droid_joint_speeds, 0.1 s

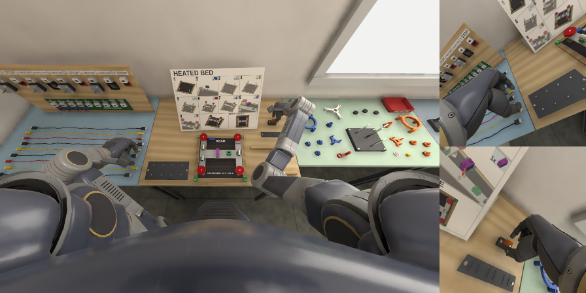R joints -13 32 43 74 -3 -65 -31, 589 -295 50, 0 0 -100, 100 0 0, 12, tips 15 27 124, 15 66 125, 7 43 74, -10 40 66, -22 39 60. L joints 27 -4 21 129 28 -98 -37, 324 340 151, 0 0 -100, -100 1 0, 21, tips 15 -22 124, 16 -72 126, 6 -43 74, -10 -40 66, -21 -39 59. Torso joints 664. Base. Head 0 63. Camera 96 0 685, 45 0 -89, 0 -100 0

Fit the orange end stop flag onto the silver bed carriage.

[0.01, -0.03, 0.00, -0.08, 0.03, 0.10, -0.01, 0.87, 0.000, 0.000, 0.000, 0.000, 0.000, 0.000, 0.000, 0.000, 0.000, 0.000, 0.000, 0.000, 0.000, 0.000, 0.000, 0.00, 0.00, 0.00, 0.00, 0.00, 0.00, 0.00, 0.78, 0.000, 0.000, 0.000, 0.000, 0.000, 0.000, 0.000, 0.000, 0.000, 0.000, 0.000, 0.000, 0.000, 0.000, 0.000, 0.000, 0.000, 0.000, 0.00, 0.00, 0.00]
